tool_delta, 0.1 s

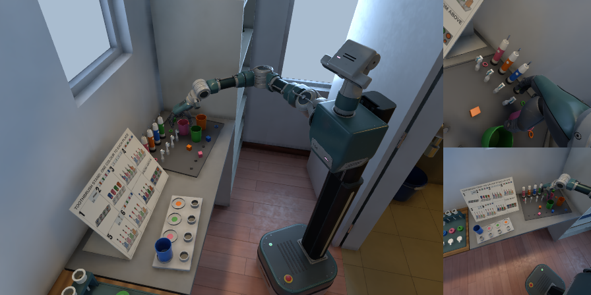R -182 880 1158, 0 100 0, -100 0 -4, 74, tips 15 2 125, 24 92 126, 6 91 126, -10 40 66, -21 39 60. Base. Camera 1002, 2 66 75, 100 -2 0

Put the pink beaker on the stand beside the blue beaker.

R456499500500499503501t500500500i500500500m500500500r500500500l501500500 B500500500
